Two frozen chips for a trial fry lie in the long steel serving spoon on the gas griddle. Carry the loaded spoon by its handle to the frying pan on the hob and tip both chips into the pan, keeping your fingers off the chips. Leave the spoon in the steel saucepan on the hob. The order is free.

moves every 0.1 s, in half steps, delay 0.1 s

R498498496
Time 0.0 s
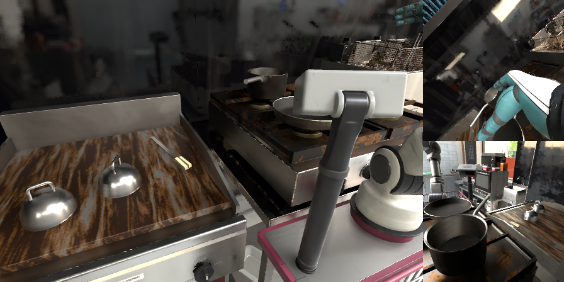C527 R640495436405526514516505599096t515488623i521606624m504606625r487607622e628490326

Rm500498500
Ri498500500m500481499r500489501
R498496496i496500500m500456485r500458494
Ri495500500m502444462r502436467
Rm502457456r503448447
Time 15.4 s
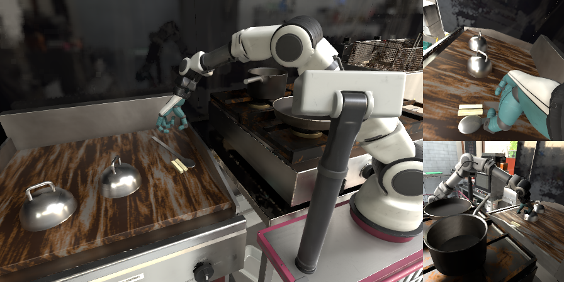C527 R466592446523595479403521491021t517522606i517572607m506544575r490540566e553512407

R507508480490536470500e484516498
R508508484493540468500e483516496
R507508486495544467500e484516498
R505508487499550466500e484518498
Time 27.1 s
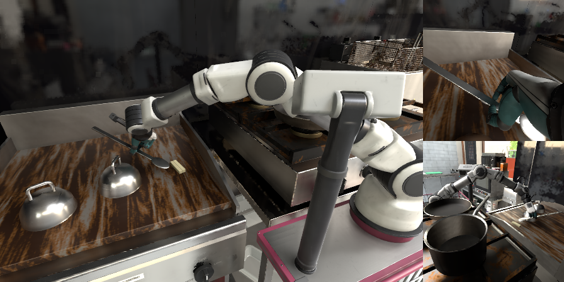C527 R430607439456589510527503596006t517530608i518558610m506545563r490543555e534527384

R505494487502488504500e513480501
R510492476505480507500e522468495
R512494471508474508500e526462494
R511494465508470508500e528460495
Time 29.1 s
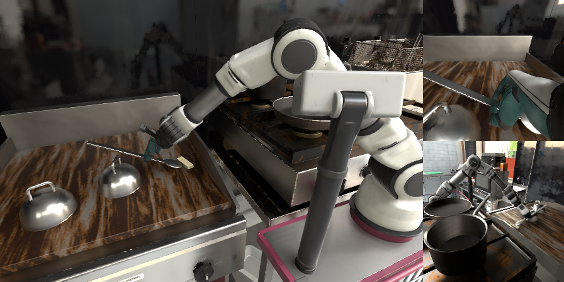C527 R440609432445584497490497599006t515530608i518558610m506545563r490543555e546512380

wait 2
R504496500
R508496503
R510496504
R510496504
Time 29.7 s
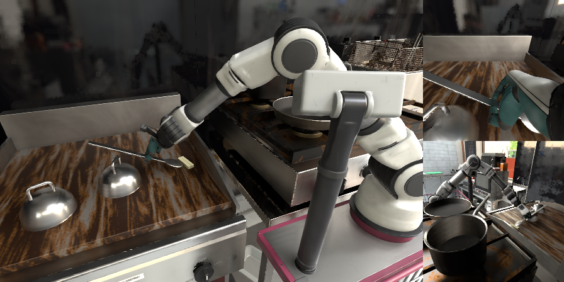C527 R440609433445584497490497599006t515530608i518558610m506545563r490543555e546512380

R510496504
R511496506
R511496506
R511496506
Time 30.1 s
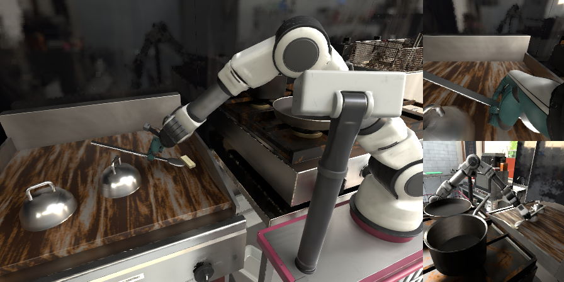C527 R442609434445584497490497599006t515530608i518558610m506545563r490543555e547511379

R511496506
R510496504
R510496504
R511496506
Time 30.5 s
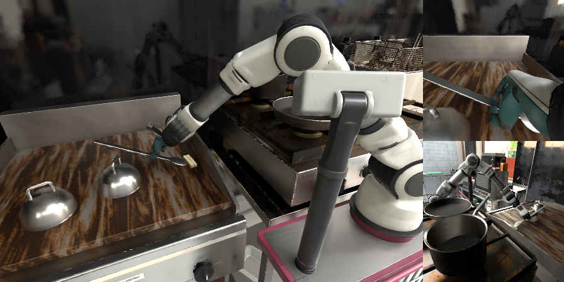C527 R444609436445584497490497599006t515530608i518558610m506545563r490543555e547511379

R511496506e506494510
R512496504
R511496506
R510496504
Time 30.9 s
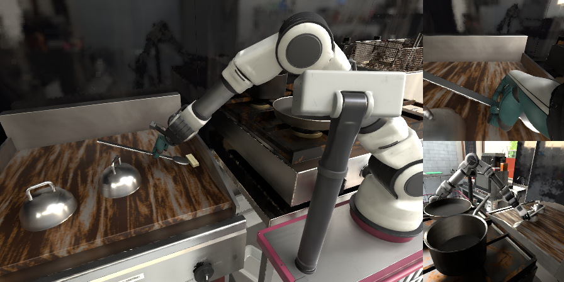C527 R446609437445584497490497599006t515530608i518558610m506545563r490543555e548510380

R511496506
R511496506
R511496506
R510496504
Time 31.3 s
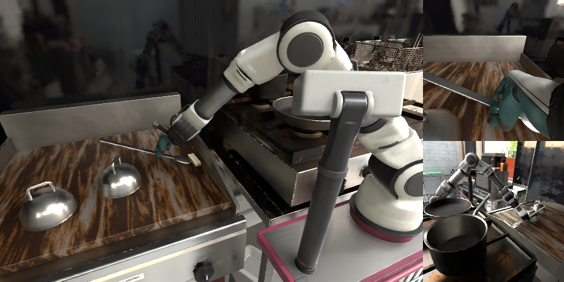C527 R448609439445584497490497599006t515530608i518558610m506545563r490543555e549509380

R510496504
R511496506
R511496506
R511496506t502509492i504482487
